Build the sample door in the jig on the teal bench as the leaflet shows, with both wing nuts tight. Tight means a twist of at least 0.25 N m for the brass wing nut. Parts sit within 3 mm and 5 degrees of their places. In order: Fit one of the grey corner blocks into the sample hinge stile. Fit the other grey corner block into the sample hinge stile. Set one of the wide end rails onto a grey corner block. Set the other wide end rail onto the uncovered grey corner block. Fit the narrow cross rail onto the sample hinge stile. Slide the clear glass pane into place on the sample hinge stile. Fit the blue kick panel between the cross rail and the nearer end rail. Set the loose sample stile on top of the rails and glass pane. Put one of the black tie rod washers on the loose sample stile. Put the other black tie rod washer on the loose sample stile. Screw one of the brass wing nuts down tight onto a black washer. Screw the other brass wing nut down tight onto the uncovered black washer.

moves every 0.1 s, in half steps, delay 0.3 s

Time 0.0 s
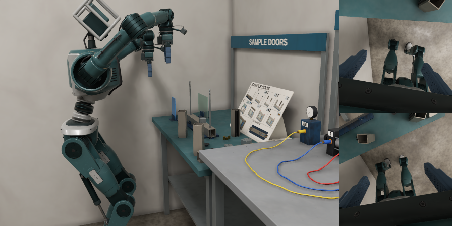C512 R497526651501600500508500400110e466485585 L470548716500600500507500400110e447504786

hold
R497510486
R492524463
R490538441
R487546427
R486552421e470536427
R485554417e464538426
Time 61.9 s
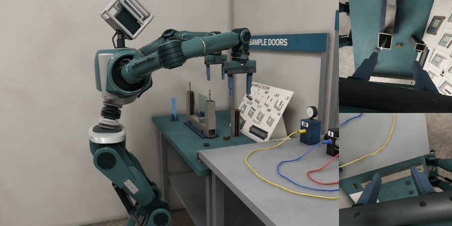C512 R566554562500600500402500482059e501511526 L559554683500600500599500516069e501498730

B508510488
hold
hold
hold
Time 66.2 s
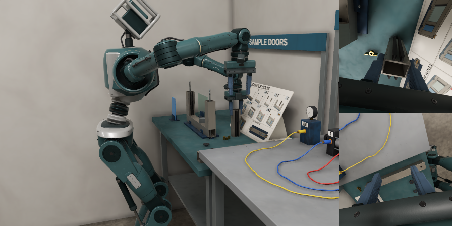C512 R566554562500600499400500492059e498511533 L586603686500600500598500520044e527526726

L498458502
L488432511
L468422525500498500500
L450424537
L440432545500496500500
L433440549
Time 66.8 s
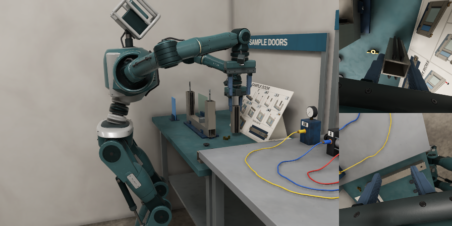C512 R566554562500600499400500492059e498511533 L585596687500600500598500520044e526521729

L429448552498498502500
L429462552498498502500
L429478552500496502500
L440490543e454484553
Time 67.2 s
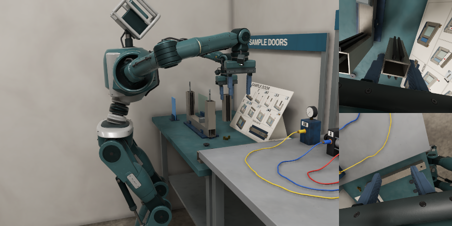C512 R566554562500600500400500492059e498511533 L573582696501600500598499522044e518510744

L456496532e467488536
L475500519
L489500508
hold
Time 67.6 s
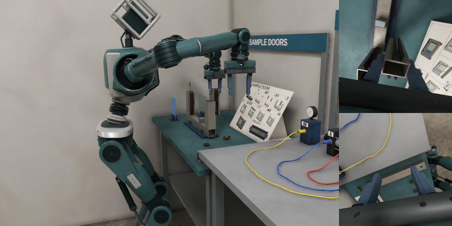C512 R566554562500600500400500492059e498511533 L559576706500600500597500524044e508505758

hold
hold
L479502506
L458504513
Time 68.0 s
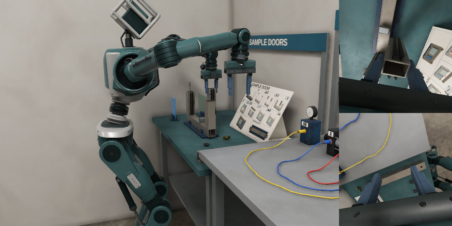C512 R566554562500600499400500492059e498511533 L556576708500600500597500524044e505504761

L444504516
L446504515
L459510511500498500500
L475516507
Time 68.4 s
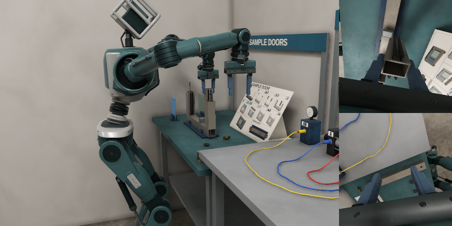C512 R566554562500600499400500492059e498511533 L550577710500600500597500524044e503504764

L488522502
L496524501
L500524500
L500524500
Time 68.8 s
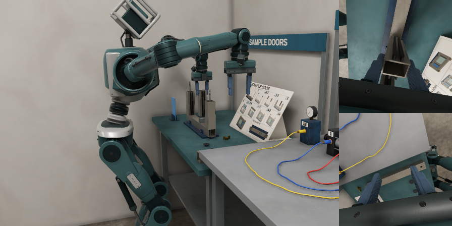C512 R566554562500600499400500492059e498511533 L543579712500600500597500524044e498505769

L500526500e505504497
L500526500
L500522500
L500516500
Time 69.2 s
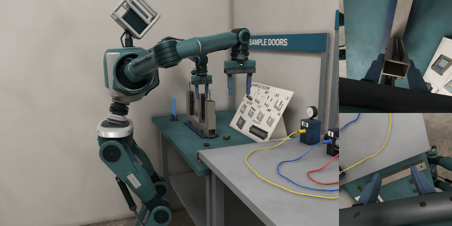C512 R566554562500600499400500492059e498511533 L542584712500600500597500525044e499508769

L500508500
hold
hold
L500502500500500500522
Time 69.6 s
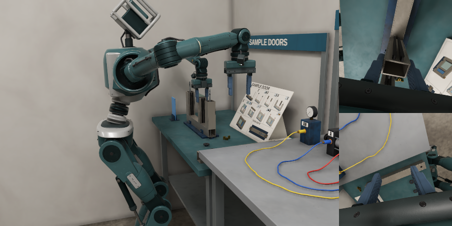C512 R566554562500600499400500492059e498511533 L542589712500600500597500525044e500509768

hold
hold
hold
hold
hold
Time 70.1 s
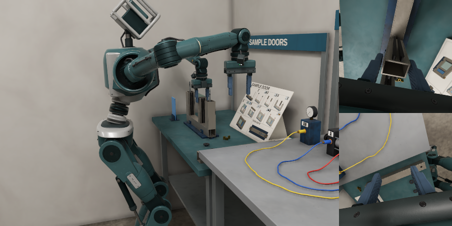C512 R566554562500600499400500492059e498511533 L542589712500600500597500525055e500509768

L500482500
L500450500
L502432518
L504432548
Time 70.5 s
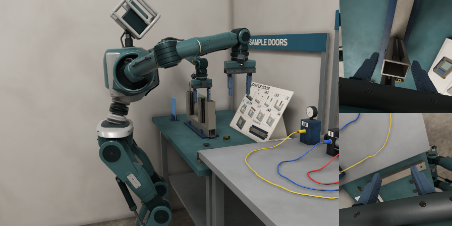C512 R566554562500600499400500492059e498511533 L542589712500600500597500525066e500509768

L508450578
L510470598e445508538
L510484608e446514536
L511488610e448518533
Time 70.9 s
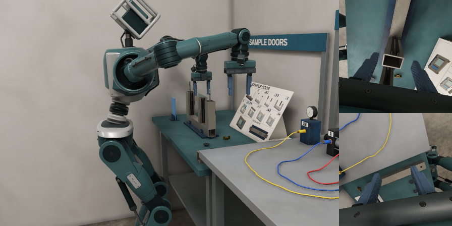C512 R566554562500600500400500492059e498511533 L543578717500600500597500524066e494506771

L511490612e455520528
L513492610500500500500e464522522
L513496610e471526518
L511502610e481528514
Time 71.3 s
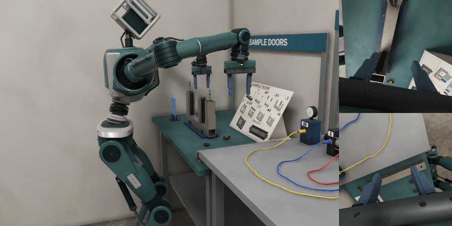C512 R566554562500600500400500492059e498511533 L545573738500600499597500524066e483509779

L511508612
L511512610
L513518610
L512526608
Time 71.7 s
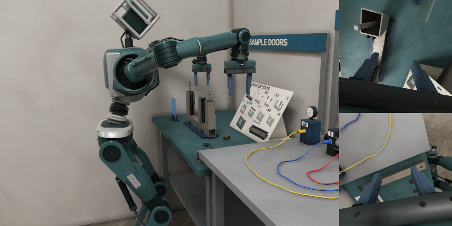C512 R566554562500600500400500492059e498511533 L548572761500600499597500524066e476514784

L511532604
L511534600
L510530588
L507522564
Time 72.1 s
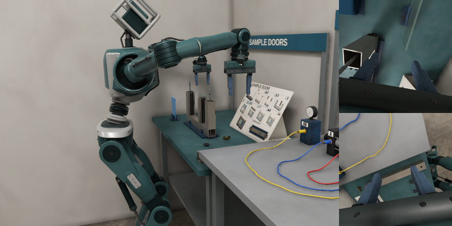C512 R566554562500600499400500492059e498511533 L550576784500600499597501524066e476518785

L506512538
L503504516
hold
hold
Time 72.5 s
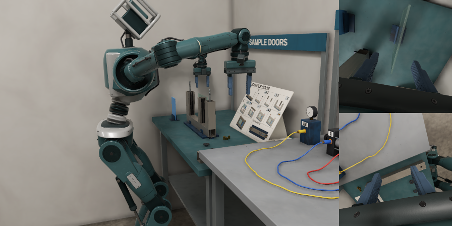C512 R566554562500600499400500492059e498511533 L552582802500600498597501524066e480521783

hold
hold
L500524500500500500469
L500548500e506508499
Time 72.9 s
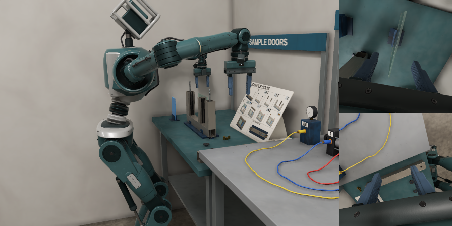C512 R566554562500600499400500492059e498511533 L553582804500600499597500524066e481521783

L500554502
L502546502500502500500
L500542500
L500540500
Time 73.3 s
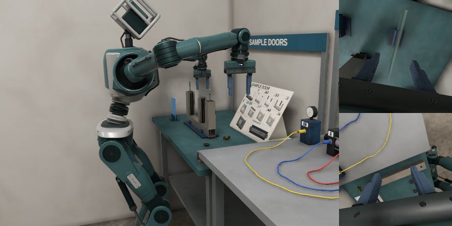C512 R566554562500600499400500492059e498511533 L553586804500600499597500524062e482522783

L500540500
L502538500
L500530500
L500518500
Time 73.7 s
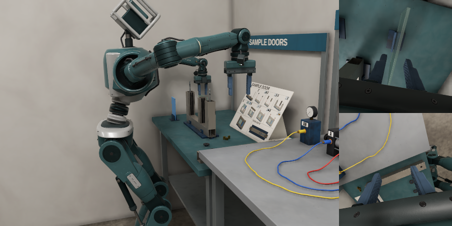C512 R566554562500600499400500492059e498511533 L553597805500600499597501524035e483525782

L500508500
hold
hold
hold
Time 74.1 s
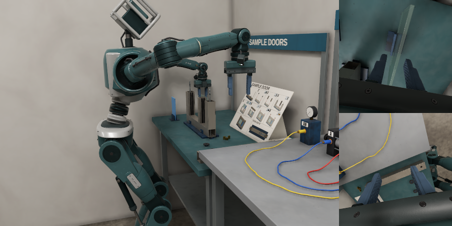C512 R566554562500600499400500492059e498511533 L553603805500600499597500524035e485527782

L500500500500500500465
hold
hold
hold
hold
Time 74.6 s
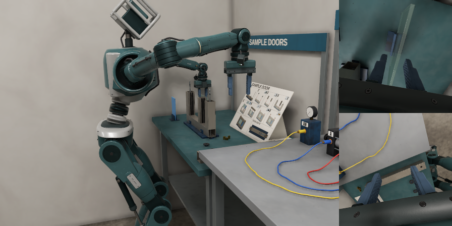C512 R566554562500600499400500492059e498511533 L553603805500600499597500524034e485527782

hold
hold
hold
L500482500
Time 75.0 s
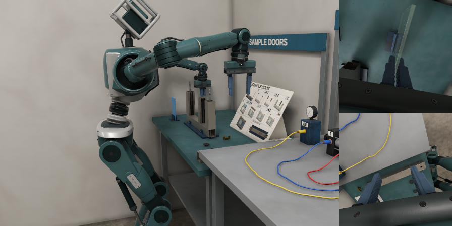C512 R566554562500600499400500492059e498511533 L553603805500600499597500524005e485527782

L500452500
L499422494
L496402482
L493400465
L489402447e467464507
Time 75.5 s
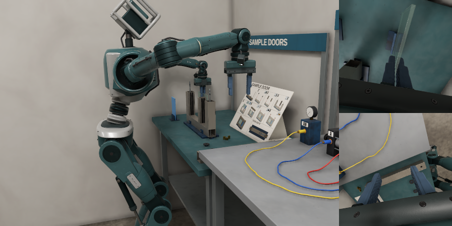C512 R566554562500600499400500492059e498511533 L553597805500600499597501524005e484526782

L485408438
L484412434
L484414434
L484412434
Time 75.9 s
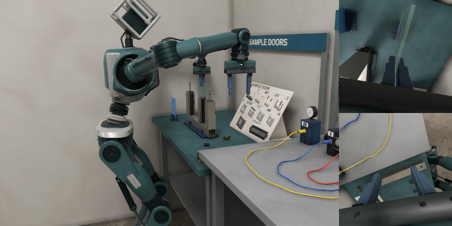C512 R566554562500600499400500492059e498511533 L551577796500600499597500524005e478519784

L484410432
L484412434
L484412434
L484410434e503460487
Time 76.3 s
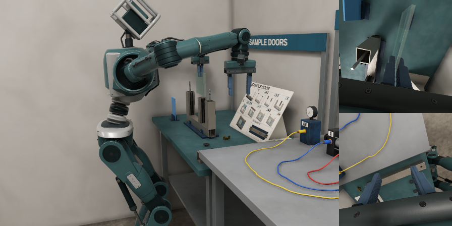C512 R566554562500600499400500492059e498511533 L547559783500600500597500524005e473515785

L483414430
L482418424
L481432418
L477450411
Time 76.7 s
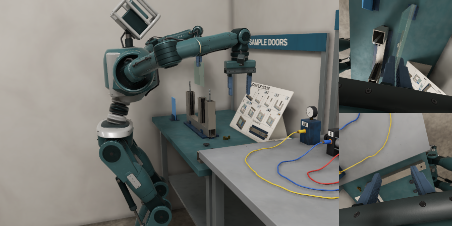C512 R566554562500600499400500492059e498511533 L544541770500600500597500524005e473509783

L476478403
L475510401e508482490
L476536405e509490492
L477554409e513496493
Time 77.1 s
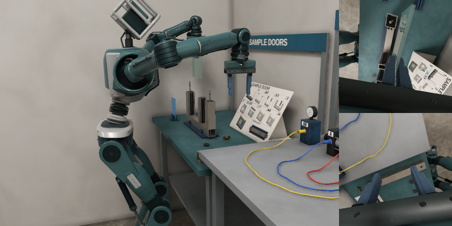C512 R566554562500600499400500492059e498511533 L539529752500600500597500524005e475502780

L479562417e519500492
L482560424e523500491
L485552436e522498489
L488536453e518498490
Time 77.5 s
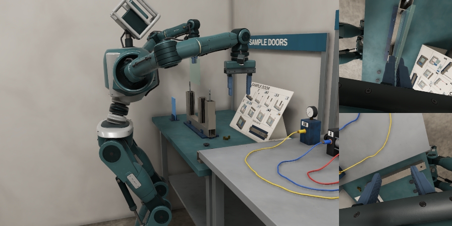C512 R566554562500600499400500492059e498511533 L534537733500600500597500523005e477500778

L494522473e511498494
hold
hold
L500498500
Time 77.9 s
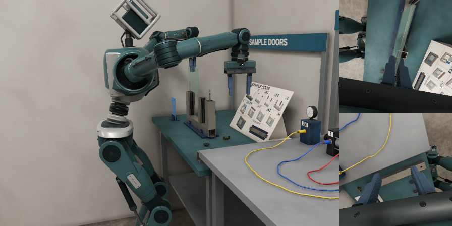C512 R566554562500600499400500492059e498511533 L531547721500600500597500524005e481499776

hold
L502498510
L508500529
L512500547
L513500552
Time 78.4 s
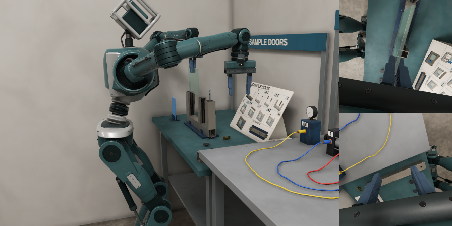C512 R566554562500600499400500492059e498511533 L531547720500600500597500523005e481499776

L513500554
L515502554
L514506546500498500500
L509512533
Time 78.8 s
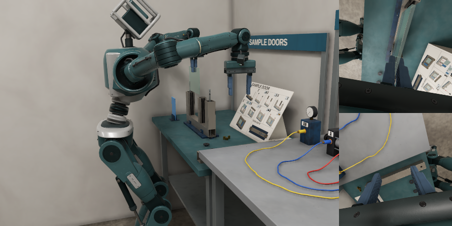C512 R566554562500600499400500492059e498511533 L533548730500600499597500523005e479502779

L504516518
L501518506
L500516500e498500500
L500514500e498498500
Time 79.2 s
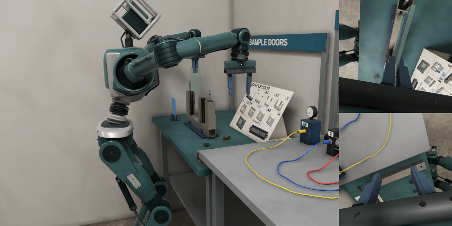C512 R566554562500600499400500492059e498511533 L536550738500600499597500524005e476506781

L500508498
hold
hold
hold
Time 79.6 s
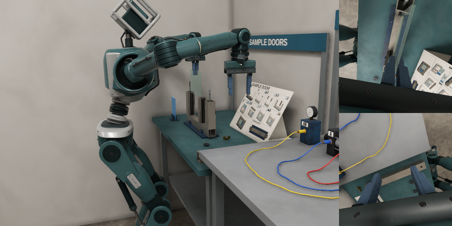C512 R566554562500600499400500492059e498511533 L536553738500600499597500524005e475507782

hold
L500510500
L500522500
L500534500
L500540502
L500550502
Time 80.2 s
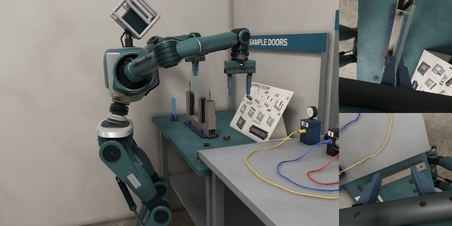C512 R566554562500600499400500492059e498511533 L536554738500600499597500524005e475507782

L500556500
L500560500
L500560500
L500560500e504510501
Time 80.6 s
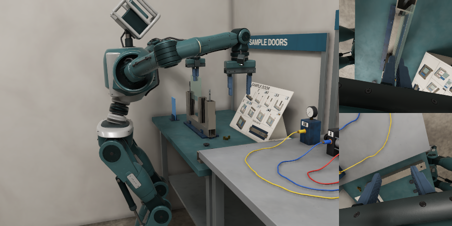C512 R566554562500600499400500492059e498511533 L536563739500600499597500524005e476511783

L500558500
L500554500
L498550500
L500536500
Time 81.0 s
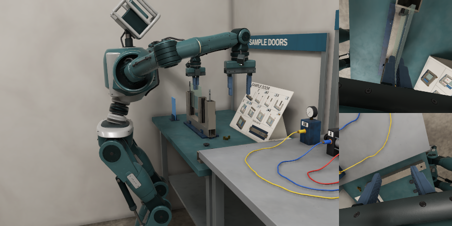C512 R566554562500600499400500492059e498511533 L536577739500600499597500524005e477514784

L500520500
L500512500e500512502
L500510500e500512502
L500506498e504510499
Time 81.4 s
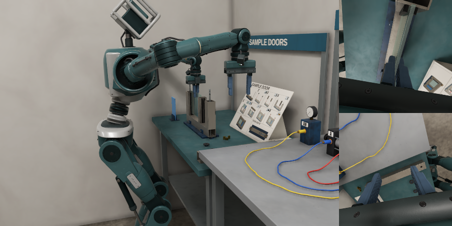C512 R566554562500600499400500492059e498511533 L536587739500600499597500524005e478517784

hold
hold
hold
L498500502500500500530
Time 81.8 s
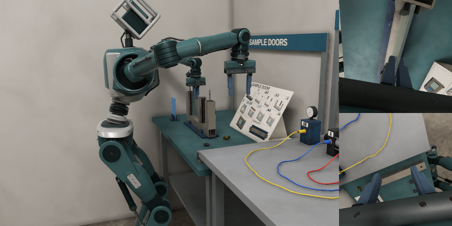C512 R566554562500600499400500492059e498511533 L536590739500600499597500524005e478519784

hold
L500500500
hold
hold
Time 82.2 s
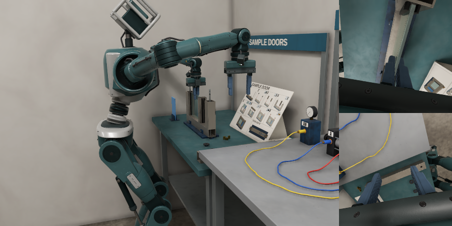C512 R566554562500600499400500492059e498511533 L536590738500600499597500524009e478519784

hold
L498494500
L500466500
L502436502
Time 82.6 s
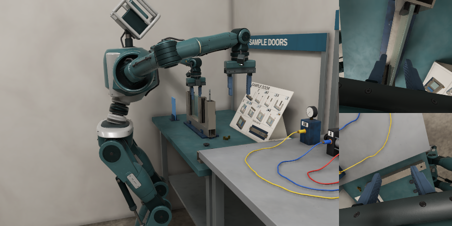C512 R566554562500600499400500492059e498511533 L536590738500600499597500524035e478519784

L512414518
L520410539
L533416559
L537426572e497480496
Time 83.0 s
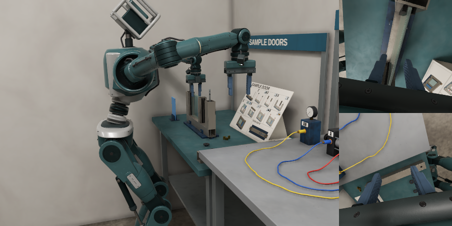C512 R566554562500600499400500492059e498511533 L536583739500600499597500524035e477518784

L540432575e507476492
L539436569
L532448557
L521464541
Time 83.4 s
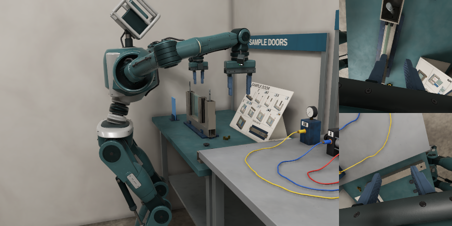C512 R566554562500600499400500492059e498511533 L542566750500600499597500524035e476514784

L510480520
hold
hold
hold
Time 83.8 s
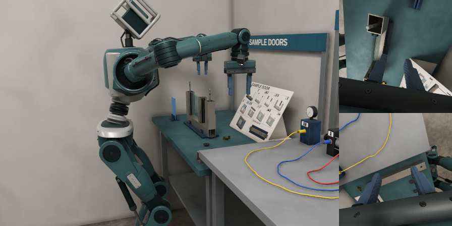C512 R566554562500600499400500492059e498511533 L549555762500600499597501524035e478511782

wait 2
B499497500
B498492500
B498486500
B497481499
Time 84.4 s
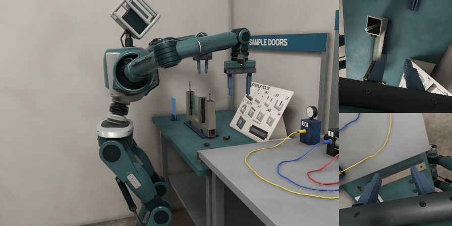C512 R566554562500600499400500492059e498511533 L549554762500600499597500524035e478511782

B496476499
B494472499
B494468500
B494466499
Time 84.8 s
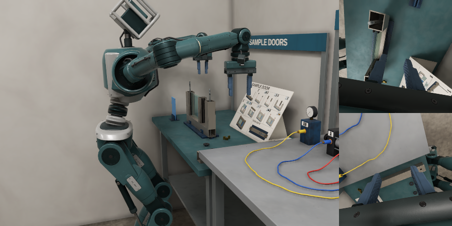C512 R565554557500600499400500492059e497511528 L549554757500600499597500524035e478511777

L502500500 B494464499
B493462499
B493462499
B493463499
